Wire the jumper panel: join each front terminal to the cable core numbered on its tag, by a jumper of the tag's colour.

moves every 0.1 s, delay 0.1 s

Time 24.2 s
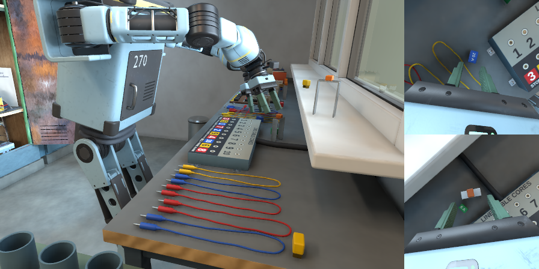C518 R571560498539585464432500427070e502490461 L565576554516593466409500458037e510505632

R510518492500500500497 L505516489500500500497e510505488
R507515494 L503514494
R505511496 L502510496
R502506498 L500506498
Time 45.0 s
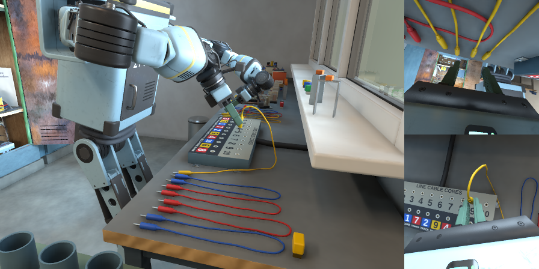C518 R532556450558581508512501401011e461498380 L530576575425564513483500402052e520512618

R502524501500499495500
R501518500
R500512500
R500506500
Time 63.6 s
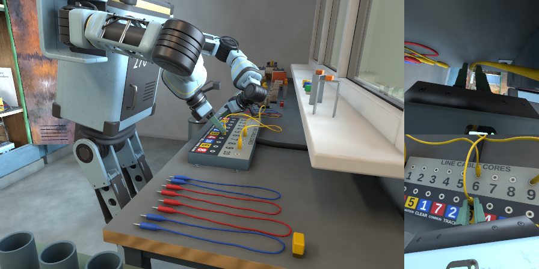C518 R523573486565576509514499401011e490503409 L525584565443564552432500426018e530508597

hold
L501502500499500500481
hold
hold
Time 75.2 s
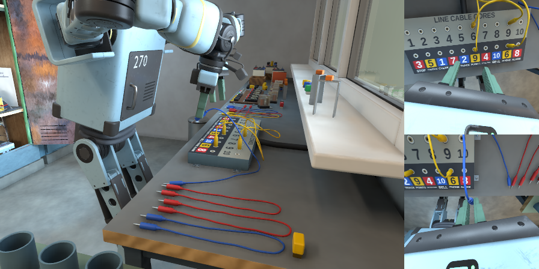C518 R503548444484599508495507400011e463481382 L516549495511599487444495417052e535483575

R521497544500497481500e526493521 L511503552507499511500e493504547
R520497544499496481500e527493524 L510503551506499510500e491504545
R520496544499496481500e528494527 L510502551506498510500e488504544
R520495545500497481500e528495530 L511502551506498510500e486503541
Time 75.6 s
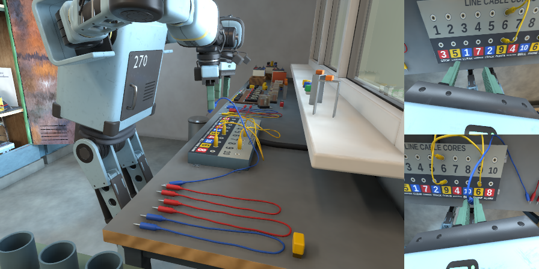C518 R512547464511599506502506400011e475477392 L521550517495600496447494415052e532484596

R520496544500497482500e528497534 L511503551506498510500
R520498543500497482500e527499535 L511502551506498510500
R518504538500497481500e524504534 L510502551507498510500
R515515531499497482500 L510502551507498510500
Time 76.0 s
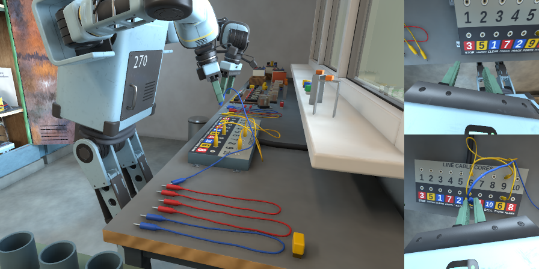C518 R521545483537593507508504400011e487475406 L526551540480598504450494413052e525486614

R511526523499497483500 L510502551506499510500
R508534516500497485500 L511502551506499510500
R504535509500498488500 L511502551506498510500
R502531504500499493500e505525509 L511502551506498510500e487501516
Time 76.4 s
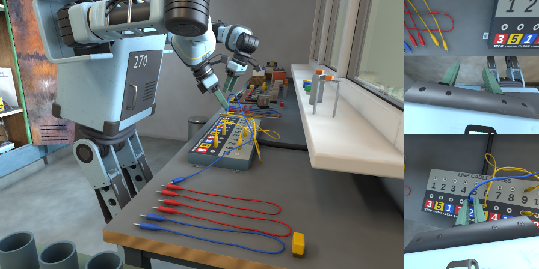C518 R525555494558581508513501401011e495484418 L530552562466593513453495412052e518488625

R500524502500499497500e502517506 L511502551507499510500e489500512
R500516501e501511502 L511502551507499510500e491501510
R500509500e500507501 L510505550507499510500e494504507
R500504499500500500500e500502500 L510508548506498510500e496505504
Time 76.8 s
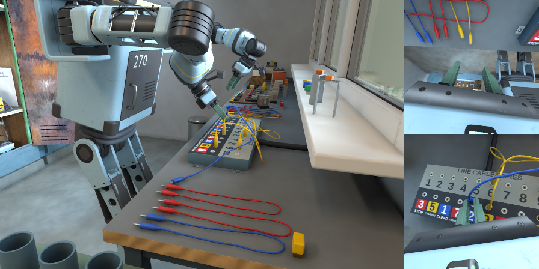C518 R526566496564577509514500401011e496493421 L535553585451585520456496410052e512489631

L509516542506498509500
L508528534507499509500
L507536527507499509500
L506540522506499509500
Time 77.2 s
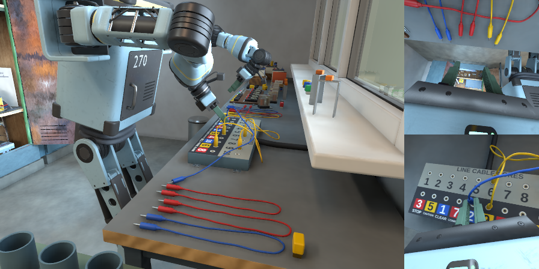C518 R526567496564577509514500401011e496494421 L539560603438575526459498409052e513493631

L504535518505499507500
L503525513504500504500
L502514507502500502500
L501506502
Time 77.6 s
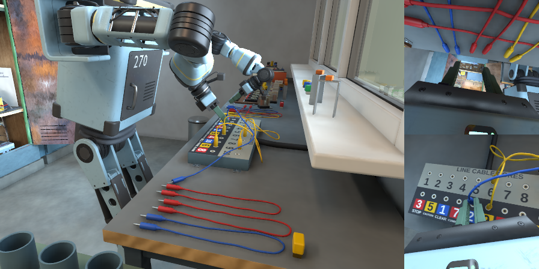C518 R526567496564577509514500401011e496493421 L540575611430565530461500408052e518501624

L500502500
R500500500 L500500500
hold
hold
R499502500500500499500
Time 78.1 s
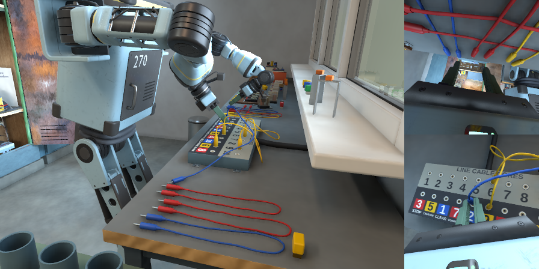C518 R526567496564577509514500401011e496493421 L541576612430564530461500408052e518502624

R499504501
R499506501499500499500
R500507500
R500508500
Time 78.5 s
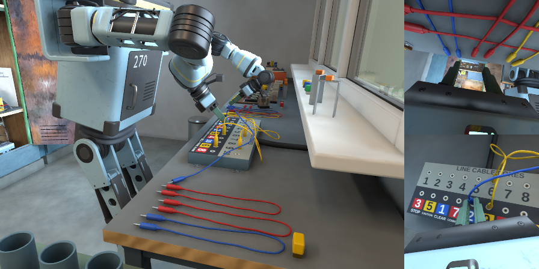C518 R526568496565576509514499401011e497495421 L541576612430564530461500408052e518502624

R500506500
hold
hold
hold
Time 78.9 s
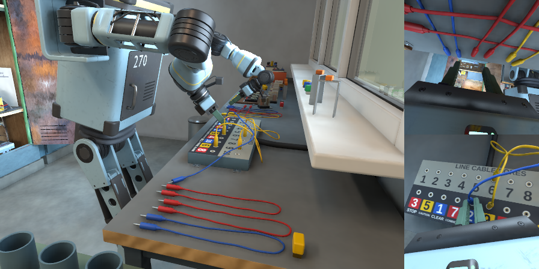C518 R526571496565576508514499401011e497497422 L541576612430565530461500408052e518502624

R500506500500500501500 L500503500500501500467
R500511500 L501506500
R500514500500500502500 L502510500500502500500
R500514500 L502512500500502500500
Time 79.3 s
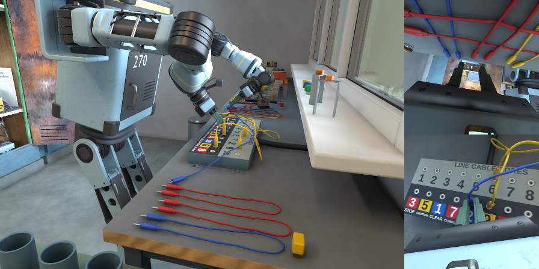C518 R526573496565576508514499401011e497498422 L541578612430565531460500408028e518502623

R499512500 L502513500e505504493
R499511500 L502513500500501500500
R499505500500500502500e502498502 L502511500500501500500
R500500500500500501500e501495501 L502508500
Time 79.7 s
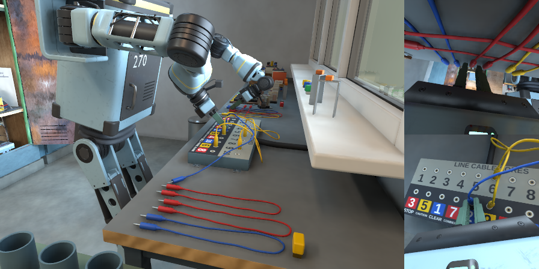C518 R526573496565575508514499401011e496499422 L541583612430564532458500409019e520504620

R500499500
R500498500
hold
L501501500500500500481
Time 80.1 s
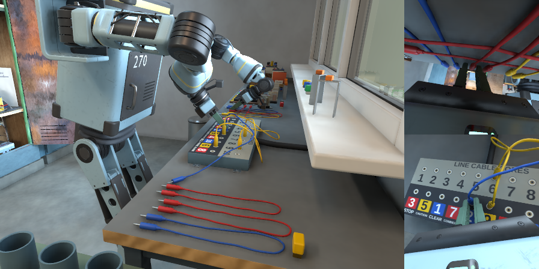C518 R526573496565576509514500401011e497498422 L541585612430564532458500409019e520505619

hold
hold
hold
hold
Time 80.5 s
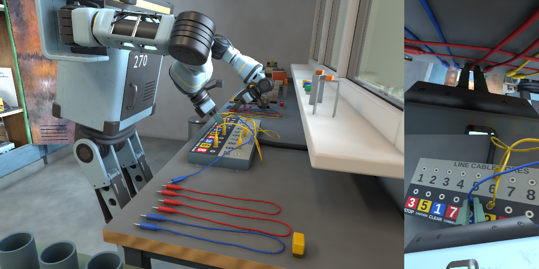C518 R526573496564576509514500401011e497498422 L541585612430563533458500409011e521506619

hold
hold
L499501499
R500499500500500499513 L499499499499500499500
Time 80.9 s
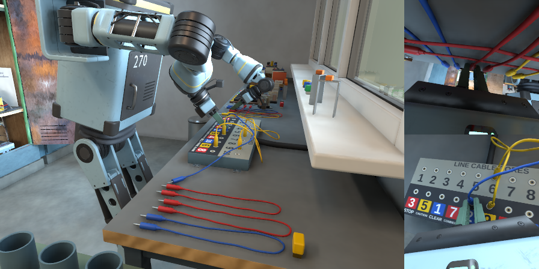C518 R526573496564576509514500401011e497498422 L541585612430564533458500409011e521505619

L499494499
L499484497498500497500
R499501500 L499474494496501493500
R497498500499500502500 L499464492493501490500
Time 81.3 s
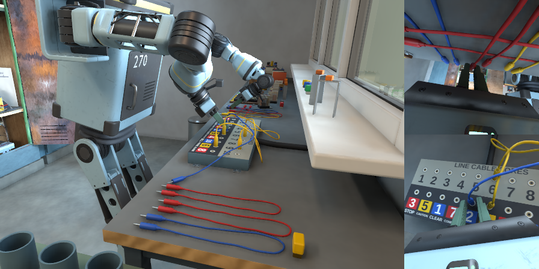C518 R526572496565576509514499401024e497498422 L541580610433567531457500410011e519503622

R495494499499500504500 L498460489491502487500
R492487498499500508500 L498458487491502486500
R489478495497499512500 L498457486491502485500
R489469492495498515500e496462492 L498461483490502485500
